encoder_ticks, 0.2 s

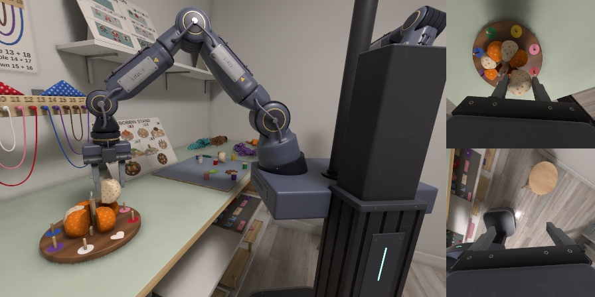R joints 9 7 -2 88 -20 82 -8, 407 -367 372, 0 0 -100, 0 -100 0, 110. L joints 88 25 -16 87 14 48 -81, -10 670 138, -1 1 -100, 46 -89 -1, 48. Torso joints 576. Base. Camera -573 421 378, 97 -12 -23, -11 -99 3
2148,2129,2025,3046,1824,2979,1952,110,3046,2335,1867,3040,2204,2599,1131,48,576,0,0,2048

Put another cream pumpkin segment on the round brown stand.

2147,2129,2025,3046,1824,2979,1952,110,3054,2365,1874,3033,2219,2584,1126,39,576,0,0,2048
